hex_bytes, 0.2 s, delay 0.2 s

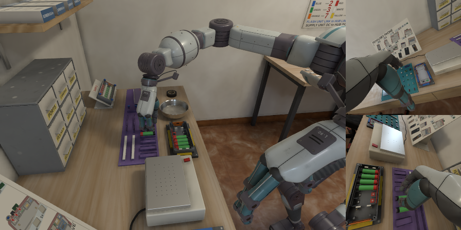R -88 540 732, 9 97 22, -38 23 -89, 21, tips 21 37 153, 33 79 155, 9 78 154. L 192 349 244, 0 100 0, 95 0 31, 119, tips 22 14 152, 30 -130 154, 6 -130 154. Base. Camera 621, 0 56 83, 100 0 0

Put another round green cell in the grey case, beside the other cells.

7957F781070A7DD5BDD26800800800800800800800800800800800800800800800000800800800800800800800800800800800800
